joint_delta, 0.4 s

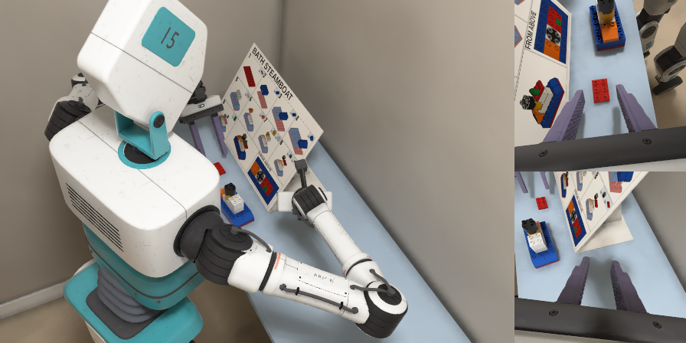R joints 61 59 -81 130 -131 51 32, 444 -104 151, 45 46 -76, 71 -70 0, 37. L joints 50 47 -60 67 -76 82 -97, 471 245 47, -18 -58 -80, -96 29 0, 55. Torso joints 388. Base. Camera -416 -739 1433, 50 45 -74, 69 -72 2

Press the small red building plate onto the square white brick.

L476477490499486463503500 B500500500
